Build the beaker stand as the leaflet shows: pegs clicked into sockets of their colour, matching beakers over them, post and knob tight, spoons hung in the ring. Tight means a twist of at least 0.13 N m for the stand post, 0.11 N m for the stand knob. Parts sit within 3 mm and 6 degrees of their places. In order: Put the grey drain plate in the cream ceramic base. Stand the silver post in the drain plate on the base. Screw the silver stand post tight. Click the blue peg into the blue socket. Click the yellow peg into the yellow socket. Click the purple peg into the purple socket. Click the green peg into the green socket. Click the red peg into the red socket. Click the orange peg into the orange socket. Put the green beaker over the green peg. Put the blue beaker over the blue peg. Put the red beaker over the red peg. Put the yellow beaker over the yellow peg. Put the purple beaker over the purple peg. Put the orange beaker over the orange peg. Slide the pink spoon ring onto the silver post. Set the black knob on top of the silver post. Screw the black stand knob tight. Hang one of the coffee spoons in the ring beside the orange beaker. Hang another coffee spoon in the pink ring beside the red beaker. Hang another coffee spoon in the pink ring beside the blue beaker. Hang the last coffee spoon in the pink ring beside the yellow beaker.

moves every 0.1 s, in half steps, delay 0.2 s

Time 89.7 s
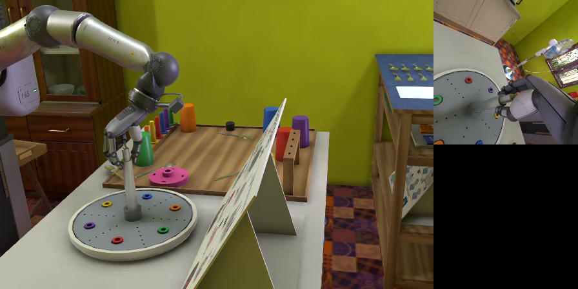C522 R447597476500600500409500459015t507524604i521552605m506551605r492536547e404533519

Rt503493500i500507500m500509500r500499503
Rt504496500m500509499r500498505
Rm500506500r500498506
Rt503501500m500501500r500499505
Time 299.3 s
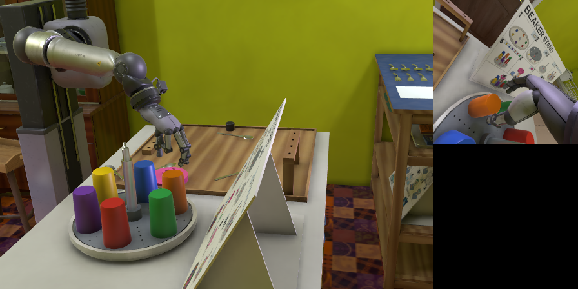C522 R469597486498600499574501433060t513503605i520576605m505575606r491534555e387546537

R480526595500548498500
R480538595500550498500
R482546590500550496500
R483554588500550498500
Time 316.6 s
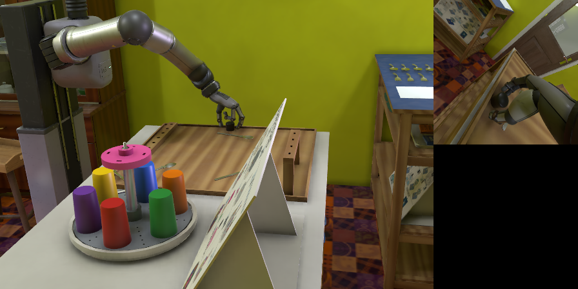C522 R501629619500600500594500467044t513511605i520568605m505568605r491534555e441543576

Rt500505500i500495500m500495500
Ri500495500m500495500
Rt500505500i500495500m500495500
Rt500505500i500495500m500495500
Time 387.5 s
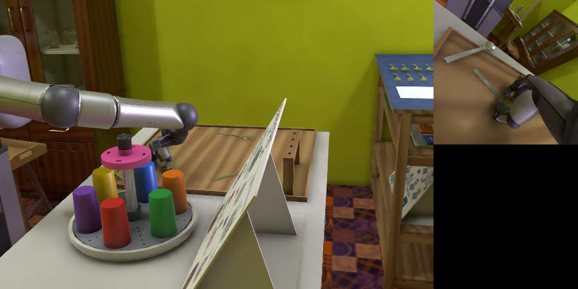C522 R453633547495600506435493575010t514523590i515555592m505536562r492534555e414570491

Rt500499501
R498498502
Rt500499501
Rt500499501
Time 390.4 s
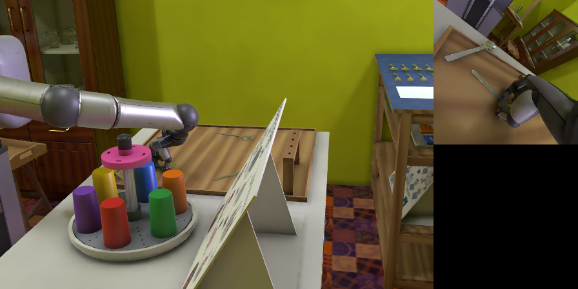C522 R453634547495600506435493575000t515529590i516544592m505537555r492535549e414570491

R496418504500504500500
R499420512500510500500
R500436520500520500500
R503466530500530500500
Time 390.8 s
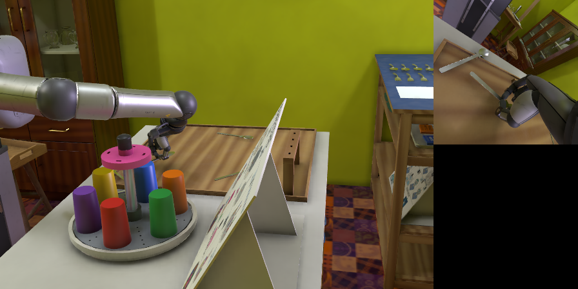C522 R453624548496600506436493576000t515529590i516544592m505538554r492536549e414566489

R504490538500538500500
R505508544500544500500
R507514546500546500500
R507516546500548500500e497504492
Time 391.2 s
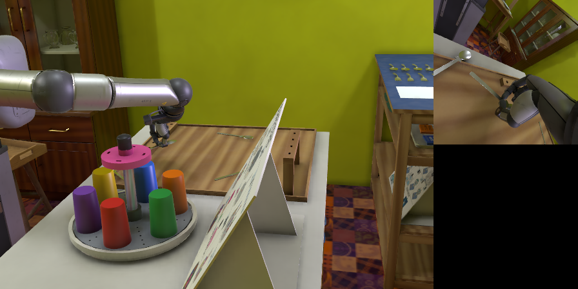C522 R454619552497600506450493586000t514529590i516544592m505538554r492536549e414561487

R507516546500548500500e499502494
R507516546500548500500e500498498
R507516546500546498500
R505516546500546498500
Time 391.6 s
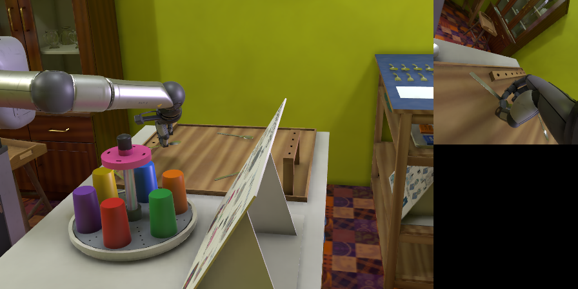C522 R456621560498600506475493597000t514529590i516544592m505538554r492536549e413561486

R505516546502546498500
R505516544502546500500
R504514540502542500500
R505512532500534500500
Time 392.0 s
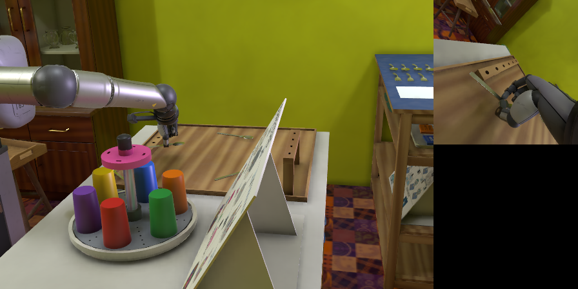C522 R457624567500600507502493600000t514529590i516544592m505538554r492536549e414559488

R502508522500524500500
R501504512
hold
R500498502500502498500
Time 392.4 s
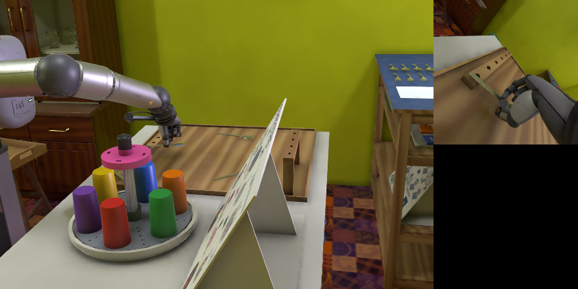C522 R458626572501600507521493598000t514529590i516544592m505538554r492536549e415554492

hold
R498498502
hold
hold
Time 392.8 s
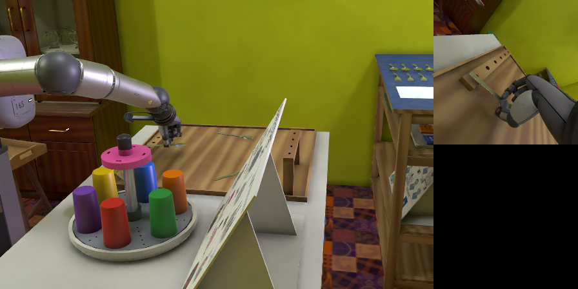C522 R458626573502600507522493597000t514529590i516544592m505538554r492536549e415553492

R498502500
R498506500
R498512500
R500516502
R500518502
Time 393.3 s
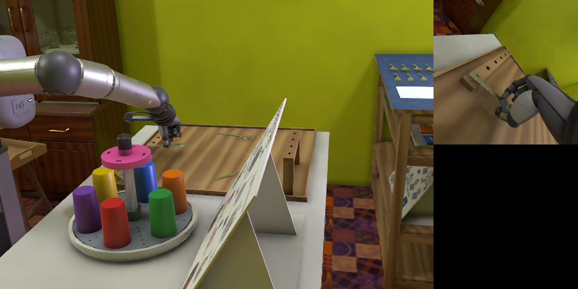C522 R458627573502600507522493597000t514529590i516544592m505538554r492536549e415553493

R500518502
R498514500
R498510500
hold
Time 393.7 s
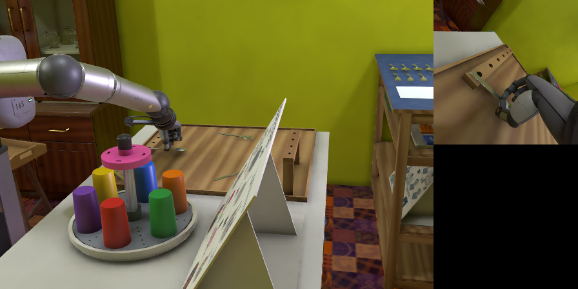C522 R458630573502600507522493597000t515529590i516545592m505538554r492536549e415555493

R498502502
hold
hold
hold
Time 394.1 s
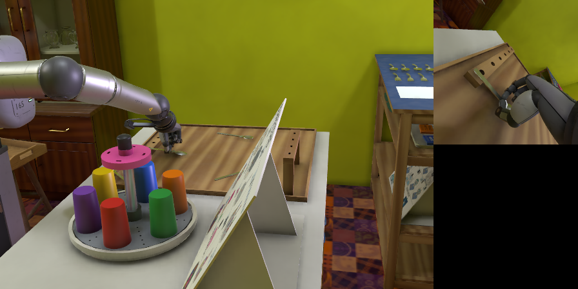C522 R458631573502600507522493597000t515529590i516545592m505538554r492536549e415556493

Rt500502499i500498499
Rt500499500i500499500
Rt500498500i500502500
Rt500497500i500503500
Rt500494500i499509500m500500501r500500501
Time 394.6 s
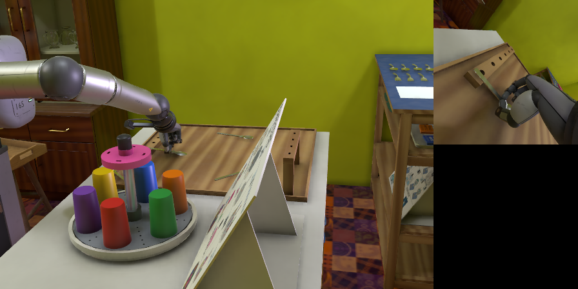C522 R458631573502600507522493597000t514529590i516545592m505538554r492536549e415556493

Rt500492500i499512500m500499504r500499504
Rt500494500i499510499m500499506r500498505
Ri499506499m500499506r500499505
Ri499502500m500500504
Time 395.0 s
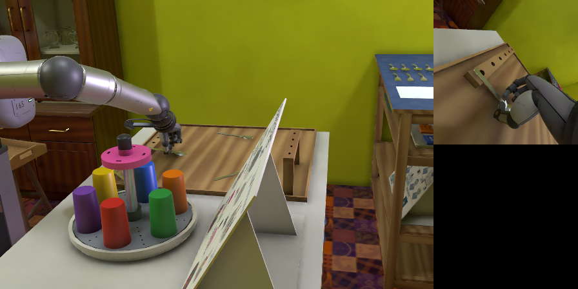C522 R458631573502600507522493597008t514524590i516552592m505537556r492535550e415556493

Rr500500502
Rm500500501
hold
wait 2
R500498500
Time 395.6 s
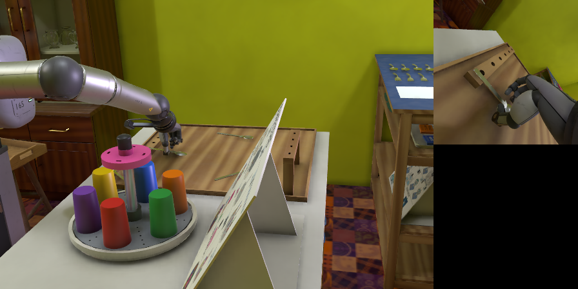C522 R458631573502600507522493597013t514521590i514558592m505536562r492534555e415556493

R500494500
R500486500
R498476502
R498466502
R498462502
R498466500
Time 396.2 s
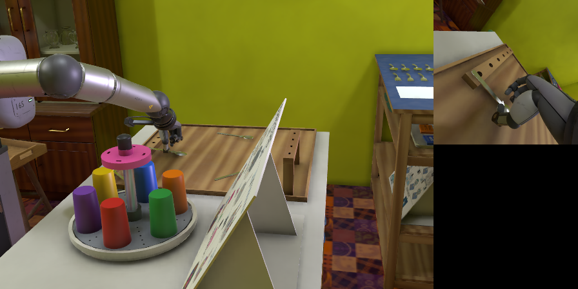C522 R458629573502600507522493597013t514521590i514558592m505536562r492534555e415555493

R498478500
hold
hold
hold
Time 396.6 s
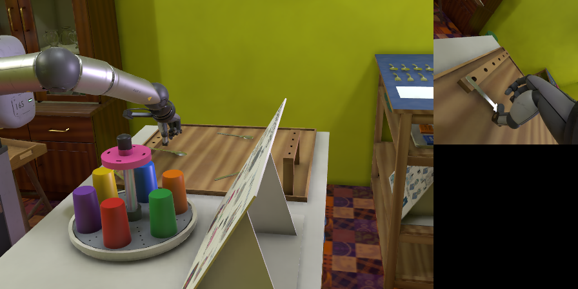C522 R458624573502600507522493597013t514521590i514558592m505536562r492534555e415551492

Ri500501500
Rt511506503i499507502m500500505r500500501
Rt530521500i500529507m499508526r500499513
Rt540537491i504549499m498544543r497521540
Rt532548478i506550491m498581527r495564541
Rt507551470i507533486m500582502r494583518
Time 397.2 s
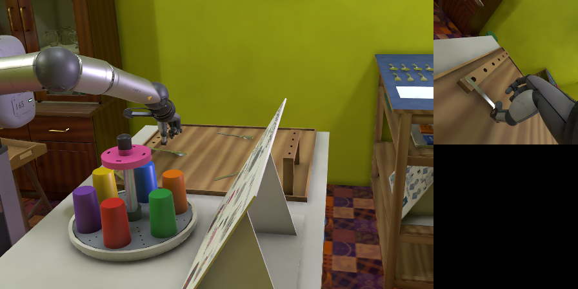C522 R458624573502600507522493597013t525526593i513566595m505536569r492533558e415551492

Rt496535476i506517488r496572489
Rt488520487i504505496r499529487
Rt492504500i502498502m500501499r500508494
Rt494495508i502488510m500460516r501478512
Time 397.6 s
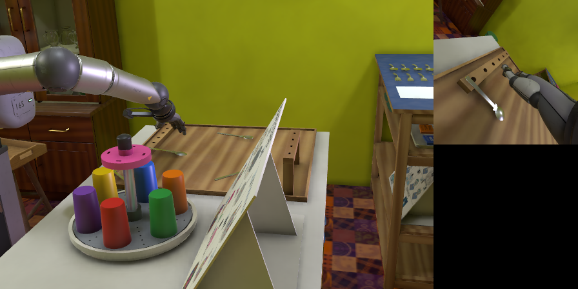C522 R458624573502600507522493597024t556581565i520616586m504620594r486609593e415551492

Rt491488514i502484513m500419499r504435507
Rt484483514i502482512m501417466r506417475
Rt484486509m501446452r505437454
Rt487490505
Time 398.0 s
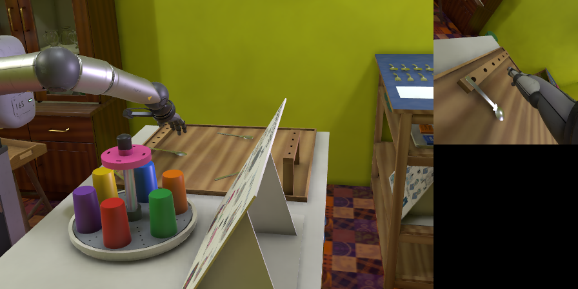C522 R458624573502600507522493597003t545581570i523608592m504587606r487593599e415551492

Rt493496501i500494503m500498487r501497479
Rt497498501m500500494
R498500498t499498500m500501495r500501495
R493498491500504500500
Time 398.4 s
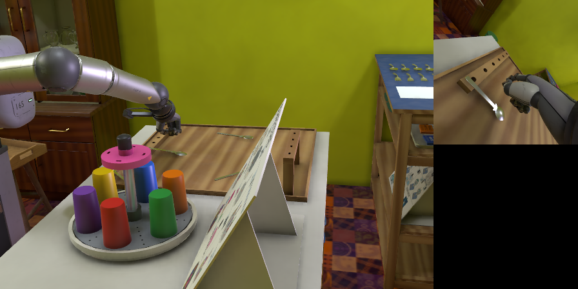C522 R458624573502600507522493597000t528567580i524596600m505533559r492531555e415551492

R485498475500508500500e491486477
R473496453500516500500
R462496430500522500500
R450494409500528500500
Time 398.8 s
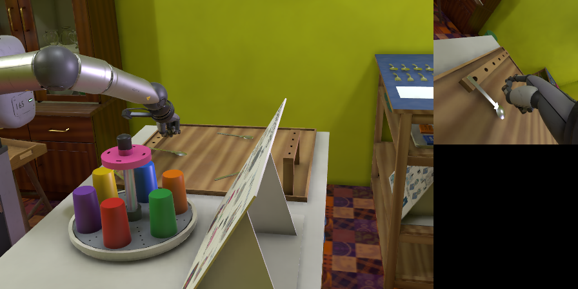C522 R457624571502600507524493597000t527566579i524592602m505534554r492532550e414550491

R445494397500532500500
R440496394500534500500
R440498392502534502500
R440504392500534502500
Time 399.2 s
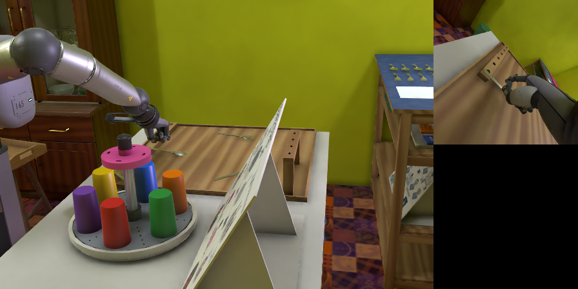C522 R450623558504600506538493592000t527565580i524592602m505534554r492532550e408538483

R442510392500534500500
R442516392500536500500
R442518394500536500500
R445520397500534500500
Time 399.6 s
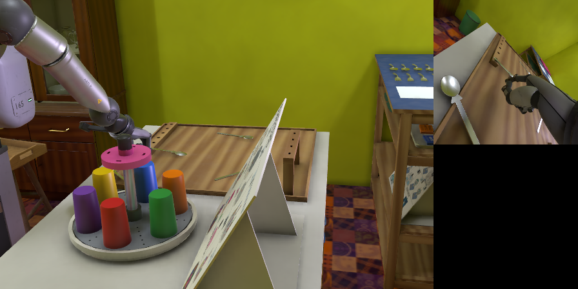C522 R440624539504600507555492583000t527565580i524592602m505534554r492532550e399523481

R450518407500530500500
R460516428498522500500
R472510449498516500500
R485506473
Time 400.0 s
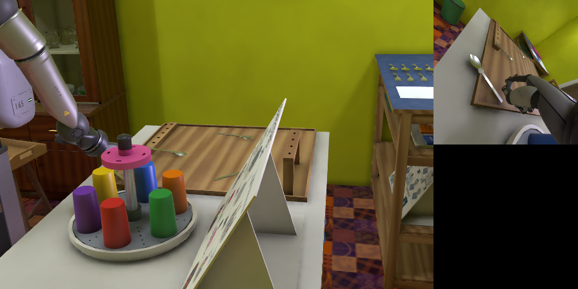C522 R430627522506600507571491570000t527565580i524592602m505534554r492532550e393518478

R493502489
hold
hold
hold
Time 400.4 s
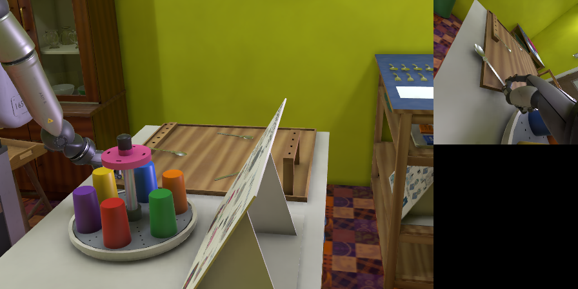C522 R427629515507600506576491565000t527565580i524592602m505534554r492532550e391518476

R500500502
R500504502
R500508502
R500510502
R500512502
R500514502
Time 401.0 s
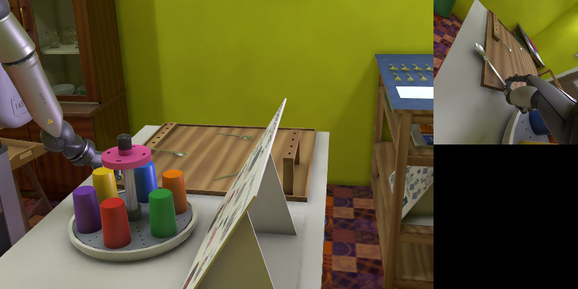C522 R427629515506600505576492565000t527565580i524592602m505534554r492532550e391518476

R500514502
R500512502
hold
R498498502
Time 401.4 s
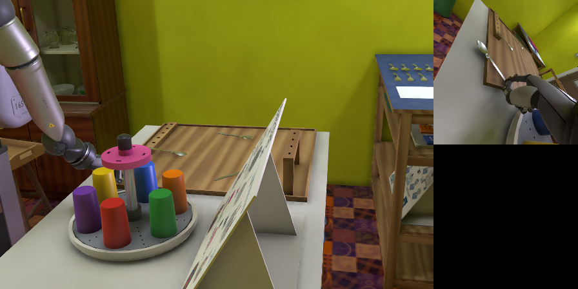C522 R427632515506600505575492565000t527565580i524592602m505534554r492532550e393520476

hold
Ri500498501
hold
hold
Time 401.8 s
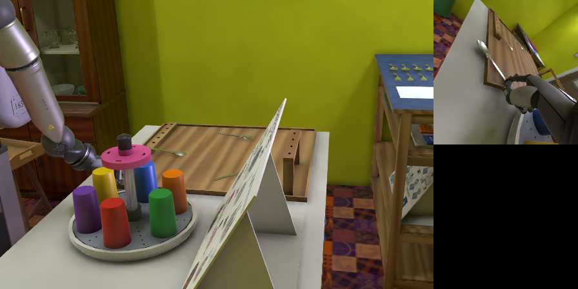C522 R427632515507600506575491565000t527565580i524593602m505534554r492532550e393521476

hold
R500502500
R502504502
R506504503
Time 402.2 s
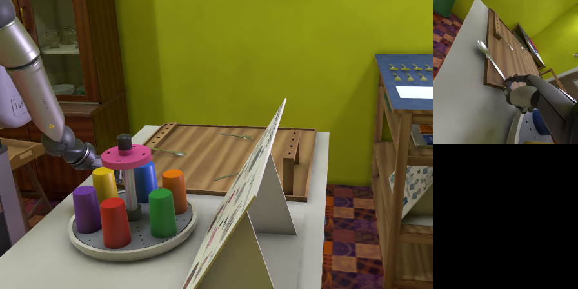C522 R427632515507600506576491565000t527565580i524593602m505534554r492532550e393520476

R515504506
R529504511
R542502514i499498501
R548502517
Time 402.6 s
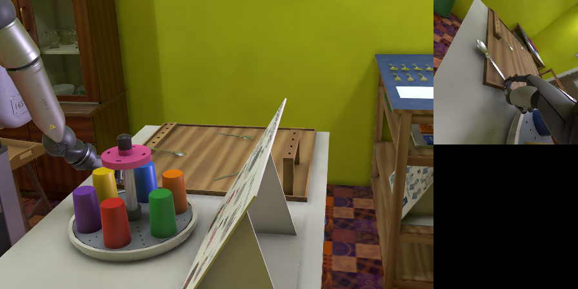C522 R428632515507600506575491565000t527565580i525593602m505534554r492532550e394521476

R550500519
R550500519500502500500
R550500517i500500499
R550500517
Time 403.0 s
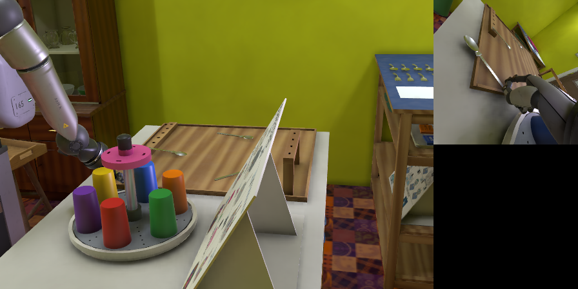C522 R435632517506600506576492565000t527565580i524591602m505534554r492532550e396523478

R548500517500500500500i500501499
R542498516i499500500
R532498513i500499501
R519498508
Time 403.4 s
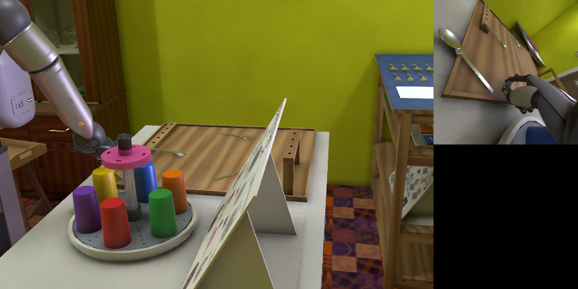C522 R443633520506600506576491564000t527565580i524591602m505534554r492532550e399525479

R509498505
R502488502i500501500
R500476502
R498462502
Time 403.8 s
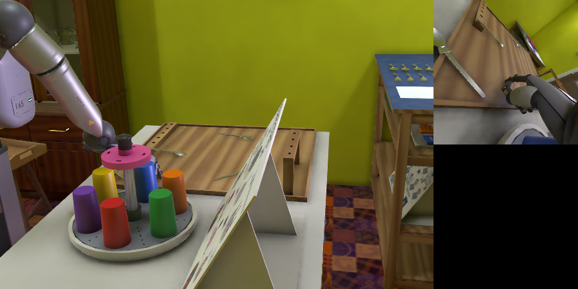C522 R448632521506600506576491565000t527565580i524591602m505534554r492532550e400527479

R498456502
R498464500
hold
hold
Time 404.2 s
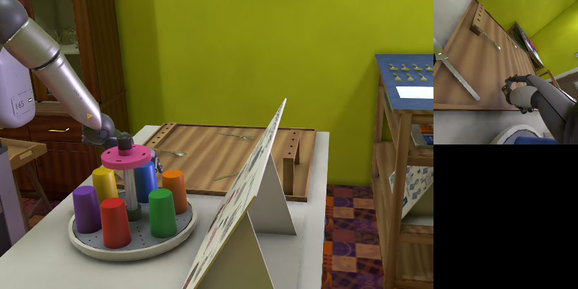C522 R448627521506600506576491565000t527565580i524592602m505534554r492532550e397523478

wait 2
Rt500499502
Rt499487514i497499501m500500501
Rt495463525i493498501m500501504r500501502
Rt490439524i490497502m500501506r500501504
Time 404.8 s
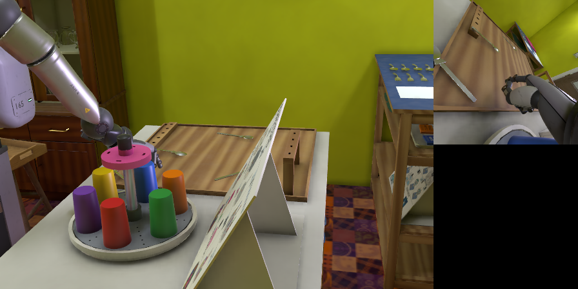C522 R447625521506600506576491565000t527565580i524592602m505534554r492532550e395522477

Rt487435512i492497501m501501505r500502505
Rt489453501m501502505
Rr500501503
Ri499500500
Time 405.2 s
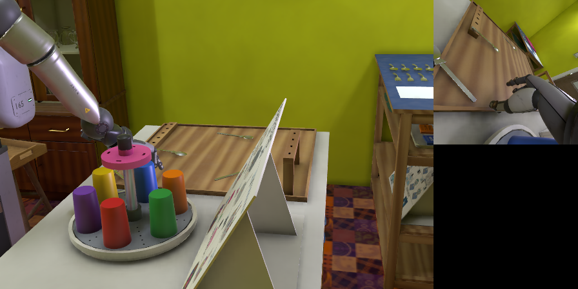C522 R447625521506600506576491565036t519514607i515590604m505535559r492533553e395522477

Rr500500501
R498496504
R494484519502496504500
R481458546505492510500
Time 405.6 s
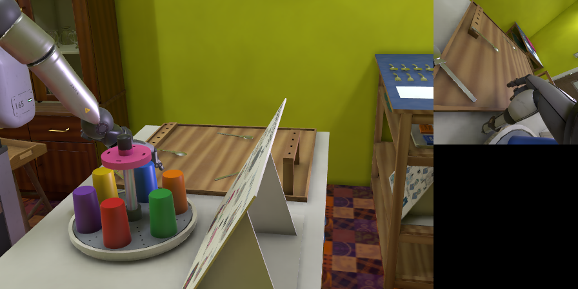C522 R447625521506600506576491565060t513490603i513589604m506536562r492534556e395522477

R464422574507484513500
R446386592504480516500e449466475
R435364589497478510500e436466467
R439362567488484503500e432470465
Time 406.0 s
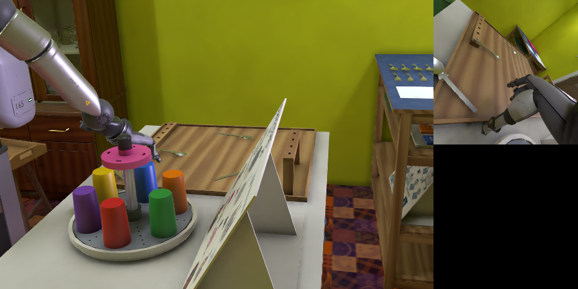C522 R445619527502600508574493567060t513490603i513589604m506536562r492534556e393520476

R450380542483490496500e438478468
R464414522485496494500e455488477
R481450512
R492478505496500496500
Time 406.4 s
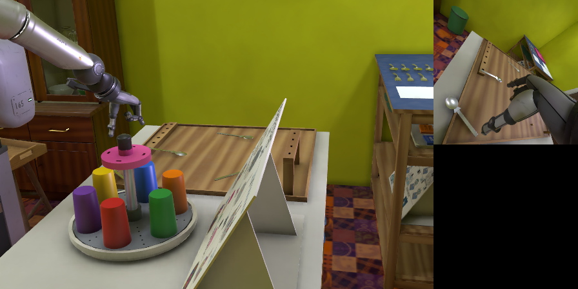C522 R435597540498600504566498575060t513490603i513589604m506536562r492534556e382514471

hold
hold
hold
hold
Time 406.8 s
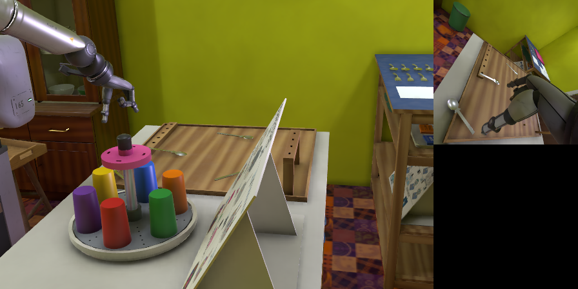C522 R433591541500600500566500575060t513490603i513589604m506536562r492534556e379513470

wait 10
R500486502t500512501i500488501
R500472502t500516501i500483501
R500448502t500515501i500485501
R498436502t500512500i500487500
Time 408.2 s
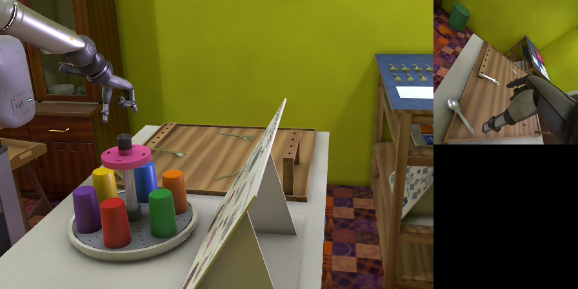C522 R433590540500600500566500575052t513495604i513583605m506536562r492534556e378513470

R496452500500502502500t500513500i500487500
R494484497500504502500t500513500i500488500
R493536493500506502500t500511500i500488500
R493576491502508502500t500509500i500496500e514492519
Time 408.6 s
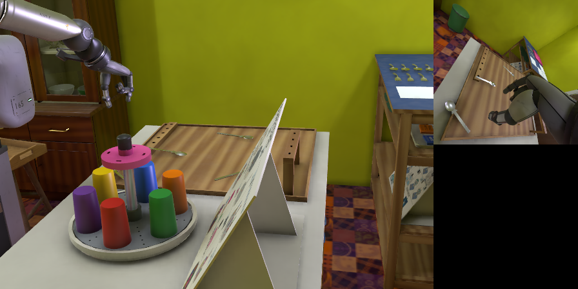C522 R432582540500600500566500575026t513512605i513565605m506536562r492534556e375513467

R493590491502510502500t500507500i500496500e522484534
R491586493502508502500t500503500i500497500
R491578495500508500500t499500500i500499500e527470561
R489580493500506502500t500505499i501494499m500500499r500500499e539508524
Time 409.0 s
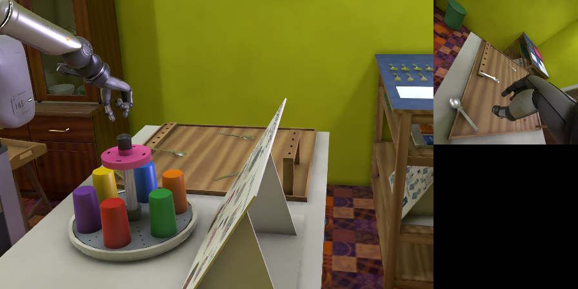C522 R431593539499600501570500572012t513522605i513558605m506536562r492534556e377512469

R487588493500506504500t499500500i499500500m499500501r500500499e551564470
R491594491502508502500t500504499i500496499m499500500e557610430
R495598488504510500500t500499500i500501500m500500501r500500501
R495594490502510500500r500500501
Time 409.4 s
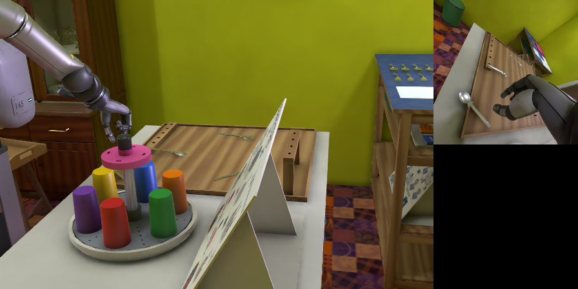C522 R429607538497600501572501569008t513524604i513554605m505536562r492534555e383513474

R493578495502508500500i500501501
R496554496
R498530498
hold
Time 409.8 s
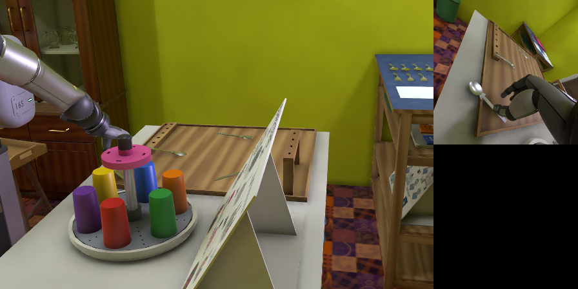C522 R428622536497600503576500565009t513524604i513555605m506536562r492534556e390533463

hold
hold
R498500502
R498504502
R500510502
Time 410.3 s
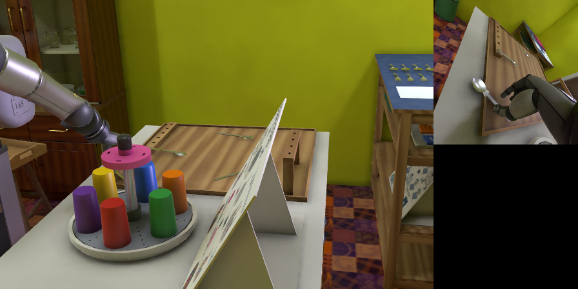C522 R428625535497600503576500565009t513524604i513555606m506536562r492534556e391537461

R500516502
R500522502
R500522502
R500518502
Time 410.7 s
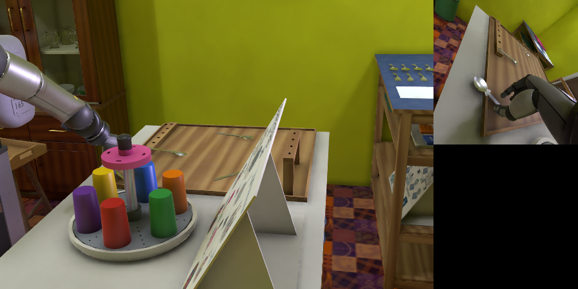C522 R428627535497600503576500565009t513524604i513555606m506536562r492534556e392539461

R500512502
hold
hold
hold
